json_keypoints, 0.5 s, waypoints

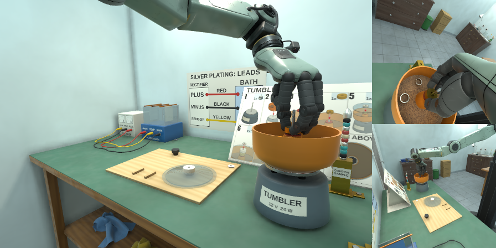R 752 -146 189, 0 -1 -100, -48 -88 1, 21, tips 20 36 149, 31 76 150, 8 76 150, -14 51 67. Camera 334 -336 272, 59 79 -18, 79 -61 -4
{"arm": {"points": [752.7, -145.5, 309.5, 762.2, -128.3, 189.3, 742.4, -164.4, 189.6], "thumb": [19.6, 35.6, 148.7], "index": [30.9, 75.9, 149.7], "middle": [8.0, 76.0, 149.5], "ring": [-13.7, 51.2, 67.0]}}

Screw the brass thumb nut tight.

{"arm": {"points": [752.5, -146.3, 309.1, 759.8, -125.9, 189.1, 745.3, -167.0, 189.2], "thumb": [19.6, 34.6, 148.8], "index": [30.8, 77.0, 149.7], "middle": [8.0, 77.0, 149.6], "ring": [-13.6, 50.9, 67.4]}}
